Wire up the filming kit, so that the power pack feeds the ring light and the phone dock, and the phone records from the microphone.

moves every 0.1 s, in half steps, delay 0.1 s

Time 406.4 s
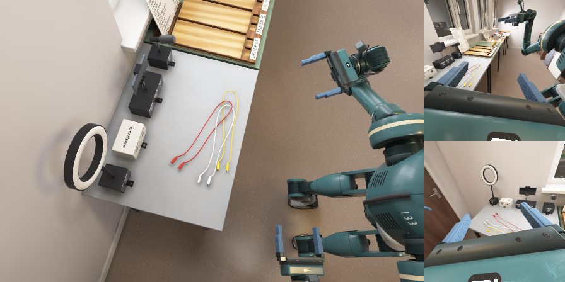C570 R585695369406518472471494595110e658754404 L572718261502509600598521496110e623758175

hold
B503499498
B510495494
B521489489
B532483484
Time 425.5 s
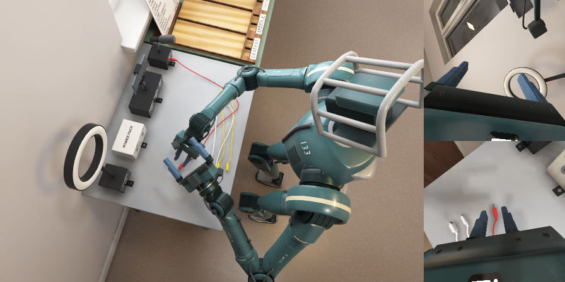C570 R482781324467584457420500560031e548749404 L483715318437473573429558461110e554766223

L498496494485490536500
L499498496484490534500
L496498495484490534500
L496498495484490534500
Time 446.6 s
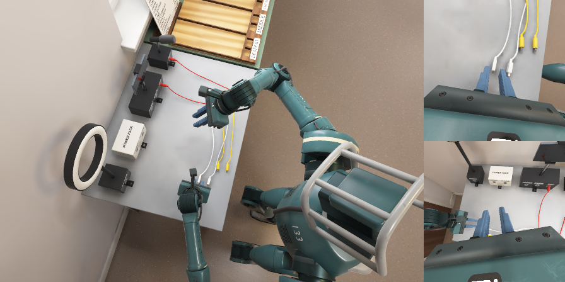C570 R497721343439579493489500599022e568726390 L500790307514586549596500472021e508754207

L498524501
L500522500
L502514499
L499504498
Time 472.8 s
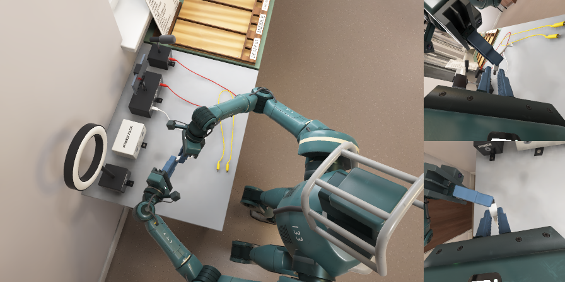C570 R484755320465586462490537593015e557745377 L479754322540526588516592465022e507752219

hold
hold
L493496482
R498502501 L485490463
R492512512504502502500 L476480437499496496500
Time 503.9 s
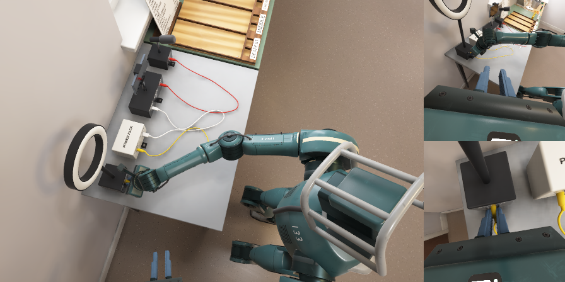C570 R432786304451586512524500597011e528738329 L474719243491550586599500511022e528726149

R503498500500500500500
hold
hold
hold
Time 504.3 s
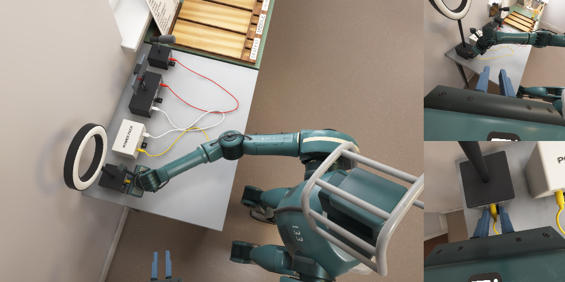C570 R433786304451586512524500597022e528738329 L474719243491550586599500511022e528726149

R513488494
R528476490
R544464490499498498500
R554458486499496498500
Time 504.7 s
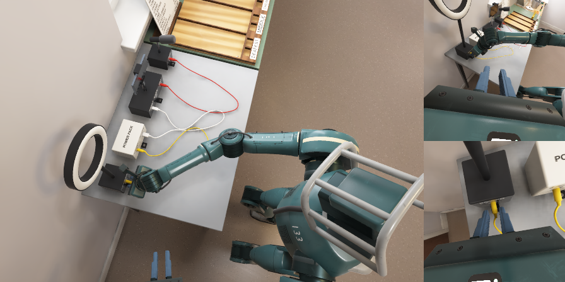C570 R437782302451586512524500597022e529739335 L474719243491550586599500511022e528726149

R569452479500488500500
R582450473500480500537
R585446473500472497500
R578442474500466497500
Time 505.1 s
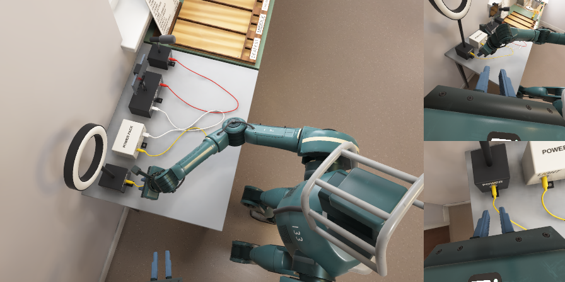C570 R452772298450586507514500599027e533740347 L474719243491550586599500511022e528726149

R569438476499462498500
R559442480499462498500
R547450481500468497500
R535462486502476499500
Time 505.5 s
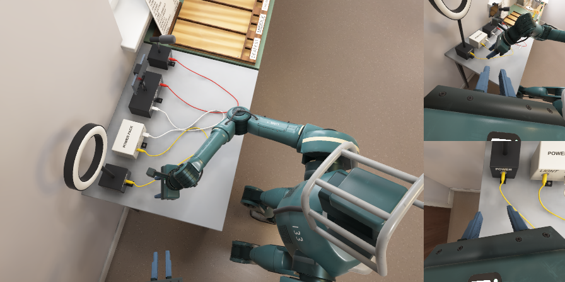C570 R466760294450586494487500599059e536738355 L474719243491550586599500511022e528726149

R519480492500486500500
R506494498
hold
hold
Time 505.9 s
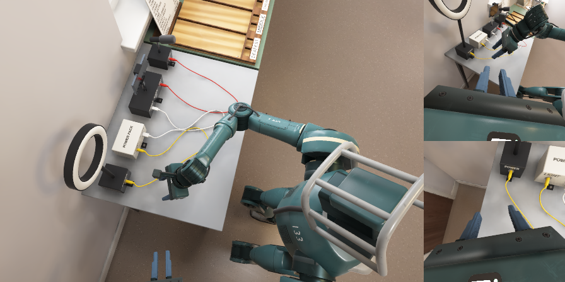C570 R469756293451586490479500598059e536737356 L474719243491550586599500511022e528726149

hold
hold
hold
hold
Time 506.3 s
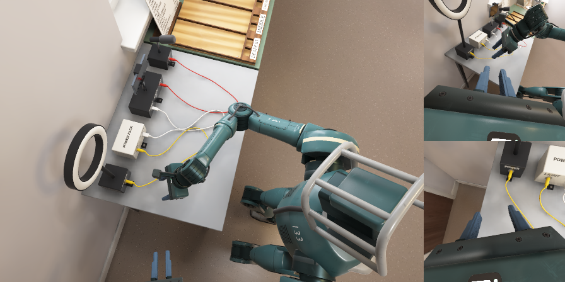C570 R469756293451586490479500598059e536737356 L474719243491550586599500511022e528726149

hold
hold
hold
hold
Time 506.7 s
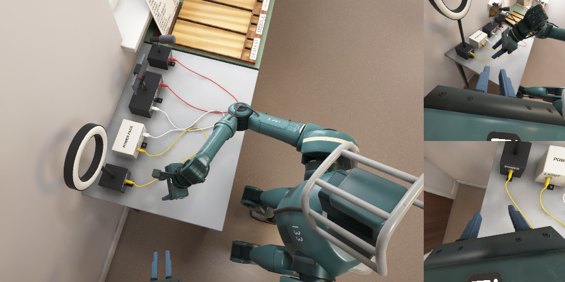C570 R469756293451586490479500598059e536737356 L474719243491550586599500511022e528726149

done
